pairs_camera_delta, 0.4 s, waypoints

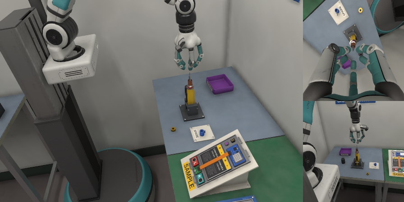R 156 -155 1019, 13 80 59, -19 -56 80, 34, tips 0 -25 147, 24 -8 147, 15 20 147, -15 20 147, -24 -8 147. Camera 776, -14 -79 -60

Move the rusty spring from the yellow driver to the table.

position x=+13 y=+47 z=+41 rotation rx=+0.9 ry=+3.1 rz=+2.0 grip=-4 thumb thumb_x=+0 thumb_y=+4 thumb_z=+0 index index_x=-3 index_y=+1 index_z=+0 middle middle_x=-1 middle_y=-3 middle_z=+0 ring ring_x=+2 ring_y=-2 ring_z=+0 little little_x=+3 little_y=+0 little_z=+0
